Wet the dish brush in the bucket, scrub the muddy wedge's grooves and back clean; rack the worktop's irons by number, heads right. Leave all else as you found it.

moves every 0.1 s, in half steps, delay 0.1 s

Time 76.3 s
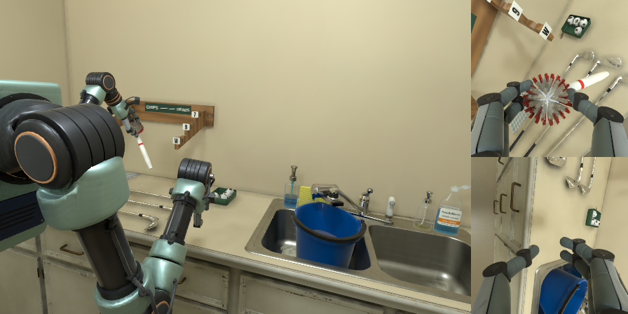C513 R480593450504577563511436576032t500475645i512524646m488524646e460597352 L398537532524572566525561425048t500534645i512467646m488470647e365552442

R506514474477526500500 L451460506529490534500
L463472504521492525500
L479482501513494516500
L490492500
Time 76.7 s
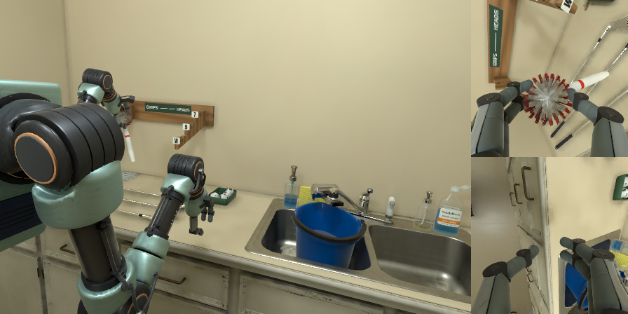C513 R482597444516586548527450582032t500475645i512524646m488524646e451597358 L387529535504560580513579440048t500534645i512467646m488470647e368555439

hold
hold
hold
hold
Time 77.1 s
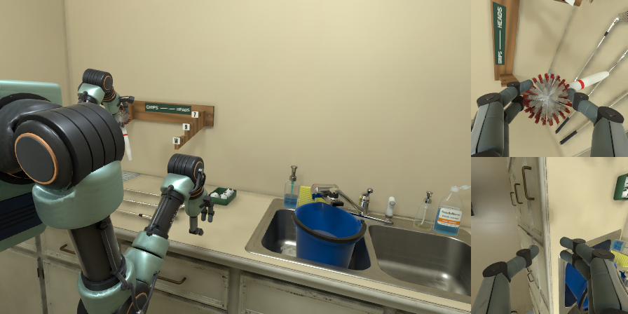C513 R482597444516586548527450582032t500475645i512524646m488524646e451597358 L386528535501558582511581443048t500534645i512467646m488470647e368555439

hold
hold
hold
hold
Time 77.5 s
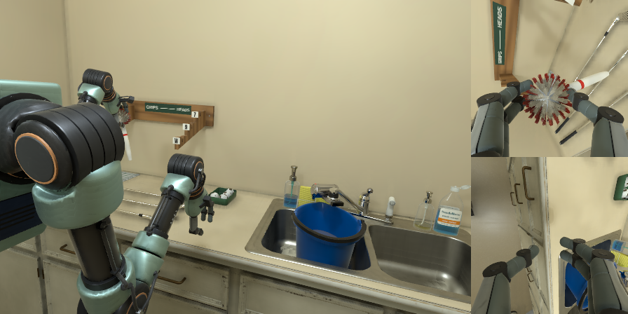C513 R481597444516586548527450582032t500475645i512524646m488524646e451597358 L386528535501558582511581442048t500534645i512467646m488470647e368555439

B503496498
B508489496
R503500500 B513482493
B518475490
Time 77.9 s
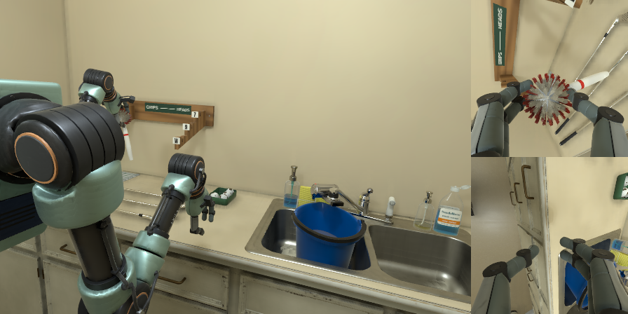C513 R483596444516586548527450582032t500475645i512524646m488524646e453597359 L388528535502558582511581442048t500534645i512467646m488470647e371555440

B523469487
B528463485
B532457483
B534452481
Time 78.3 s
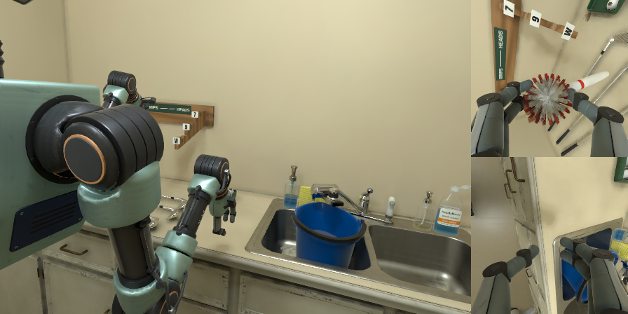C513 R502597445518586547530450581032t500475645i512524646m488524646e468597361 L410528540504558581509581442048t500534645i512467646m488470647e388555445

B537448480
B539446478
B542442477
B543440476
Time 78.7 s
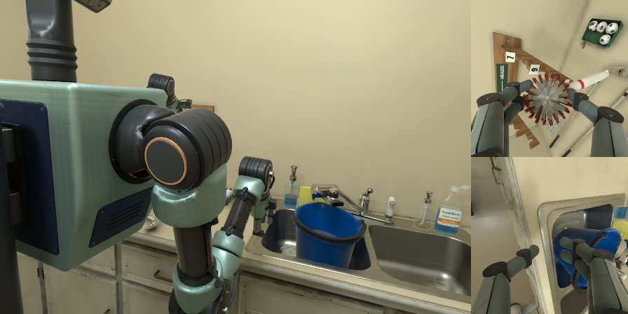C513 R532597446520586546535450579032t500475645i512524646m488524646e493597364 L446528546509558581506581442048t500534645i512467646m488470647e419555452

B544438475
B543440476
B544438475
B542441476
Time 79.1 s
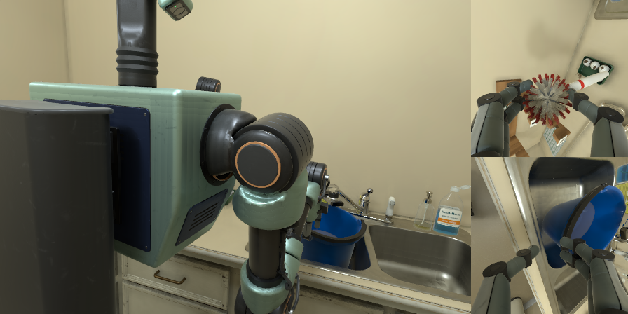C513 R569597444523587544540450577032t500475645i512524646m488524646e524597365 L490528550514558580501581441048t500534645i512467646m488470647e456555458

B541443477
B539446479
B536449480
B533453481
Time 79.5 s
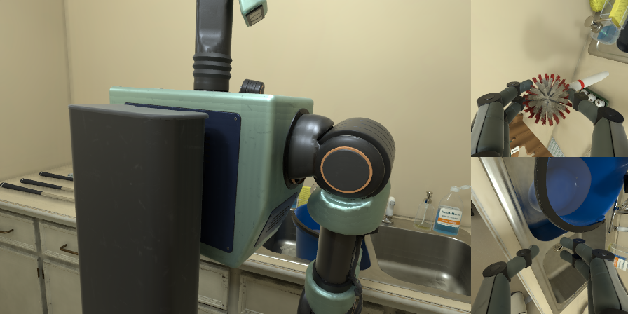C513 R603597440526587543545450574032t500475645i512524646m488524646e553597364 L531528550519558579498581441048t500534645i512467646m488470647e491555461

B529460484
B526466486
B522471488
B517477491
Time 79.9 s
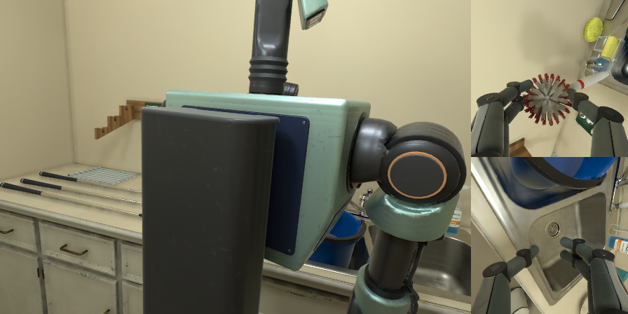C513 R628597435528587542549450572032t500475645i512524646m488524646e574597362 L562528549523558578495581442048t500534645i512467646m488470647e517555462

B511484494
B506492497
hold
hold
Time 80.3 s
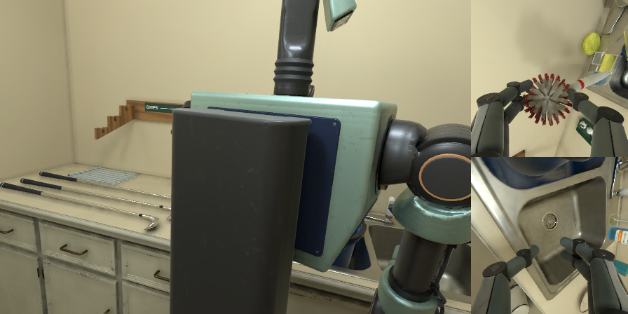C513 R638597433529587541550450571032t500475645i512524646m488524646e583597361 L574528548524558578493581442048t500534645i512467646m488470647e528555462

hold
hold
hold
hold
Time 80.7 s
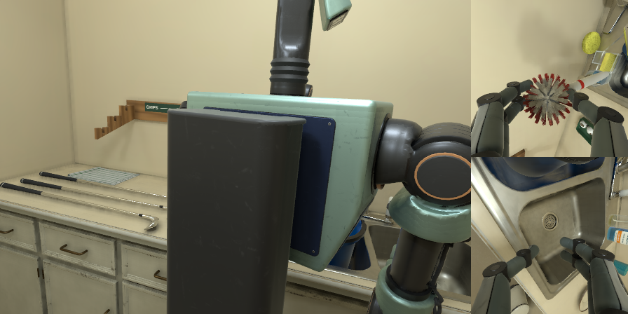C513 R637597433529586541550450571032t500475645i512524646m488524646e583597361 L573528549525558578494581442048t500534645i512467646m488470647e528555462

hold
hold
hold
hold
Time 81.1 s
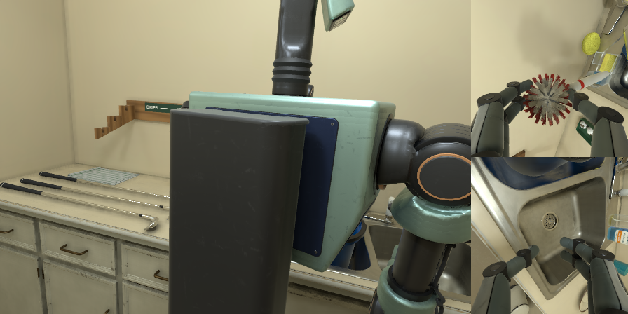C513 R638597433529586541550450571032t500475645i512524646m488524646e583597361 L573528549525558578494581442048t500534645i512467646m488470647e528555462

L503508505
L511520514502498501500
L520540529503496500500
L530554540504494498500
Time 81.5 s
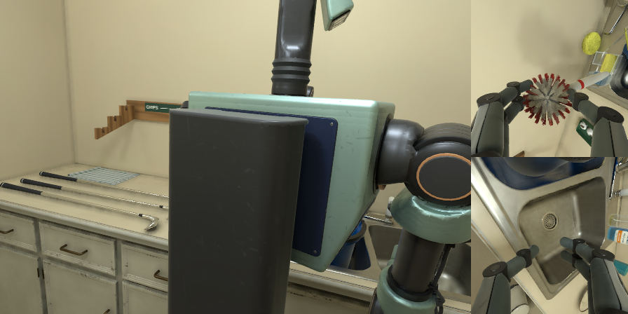C513 R638597433529586541550450571032t500475645i512524646m488524646e583597361 L574530550524558578494581442048t500534645i512467646m488470647e528555462

L535568549504494498500
L538570549504494501500
L534572543504496501500
L529566531504496498500
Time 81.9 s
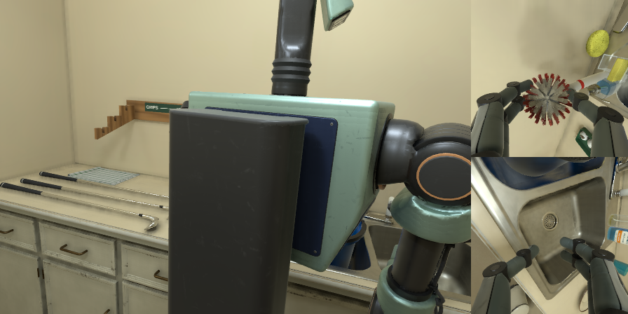C513 R638597433529586541550450571032t500475645i512524646m488524646e583597361 L581544560521556580496582443048t500534645i512467646m488470647e528556462

L520564516
L515558504
L508560499500500497500
L506558499498500496500
